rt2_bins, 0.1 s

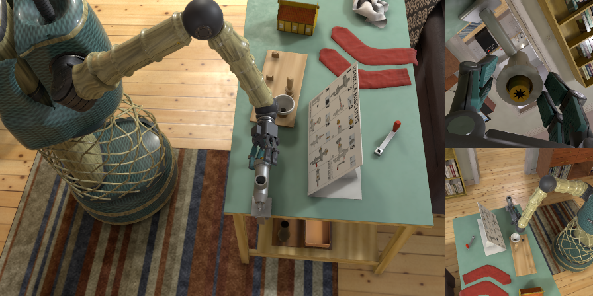R 612 -569 123, -35 -94 1, 61 -22 77, 68. Base. Camera 416 -1280 1489, 5 51 -86, 97 -25 -9

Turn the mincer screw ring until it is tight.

0 128 128 128 128 129 128 98 128 128 128
